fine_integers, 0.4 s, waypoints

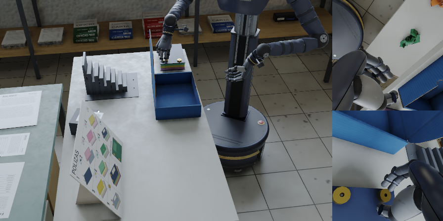R 310 -349 869, -1 -2 -100, 100 2 -1, 30, tips 15 24 124, 24 69 126, 6 69 126, -10 41 58, -22 41 52. L 389 43 906, 33 -92 -21, 7 -20 98, 24, tips 15 -28 124, 21 -66 125, 4 -66 125, -12 -67 122, -28 -69 109. Base. Camera 2096 474 2046, -71 -33 -62, -41 91 -2
31000,-34900,86880,21925,22433,-278,3046,1529,2388,12437,2431,6925,12571,604,6942,12575,-966,4073,5800,-2184,4075,5234,38861,4268,90587,17612,3027,2487,2376,1526,-2764,12394,2077,-6643,12511,393,-6636,12531,-1225,-6657,12185,-2793,-6918,10871,0,0,0

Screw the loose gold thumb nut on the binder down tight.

31089,-34989,86832,10869,29492,-149,3293,1538,2327,12438,2372,7118,12567,604,7119,12573,-1014,4137,6405,-2180,3919,5669,38898,4149,90524,17606,2948,2465,2399,1538,-2742,12398,2074,-6649,12509,390,-6642,12528,-1223,-6662,12182,-2799,-6921,10869,8,-12,-2
